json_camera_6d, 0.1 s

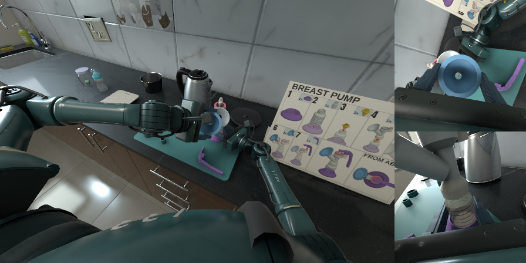R 92 -16 675, -67 -44 60, 74 -48 47, 47. L 42 -26 494, 64 3 77, -20 97 13, 77. Base. Head 19 46. Camera 528, 0 -70 -72
{"right": {"position": [0.092, -0.016, 0.675], "rotation": [-0.084, -0.762, -0.643, 0.741, -0.479, 0.471], "gripper": 0.047}, "left": {"position": [0.042, -0.026, 0.494], "rotation": [0.742, 0.238, -0.627, -0.199, 0.971, 0.134], "gripper": 0.077}, "base": [0.000, 0.000, 0.000], "head": [0.332, 0.801]}

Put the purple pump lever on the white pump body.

{"right": {"position": [0.092, -0.016, 0.675], "rotation": [-0.083, -0.762, -0.643, 0.740, -0.479, 0.472], "gripper": 0.038}, "left": {"position": [0.069, -0.041, 0.496], "rotation": [0.742, 0.238, -0.626, -0.198, 0.971, 0.134], "gripper": 0.072}, "base": [0.000, 0.000, 0.000], "head": [0.332, 0.801]}
